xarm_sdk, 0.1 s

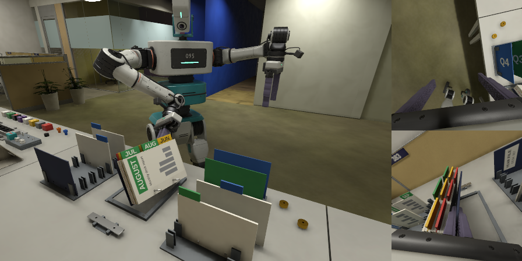R 465 -310 139, 55 -59 -59, -82 -28 -49, 6. L 521 200 301, 0 0 -100, 49 -87 0, 128. Base. Camera 1130 -510 512, -81 45 -38, 48 87 1
right.set_servo_cartesian([465.4, -310.2, 138.8, -139.9, -39.9, -99.5])
right.set_gripper_position(38)
left.set_servo_cartesian([521.2, 199.6, 300.9, -179.9, 0.0, 29.2])
left.set_gripper_position(850)
base.move(0.0, 0.0, 0.0)

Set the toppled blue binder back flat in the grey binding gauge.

right.set_servo_cartesian([464.0, -309.8, 142.4, -136.7, -40.3, -97.6])
right.set_gripper_position(1)
left.set_servo_cartesian([520.3, 200.1, 301.4, -180.0, 0.0, 29.2])
base.move(-0.1, 0.0, 0.0)
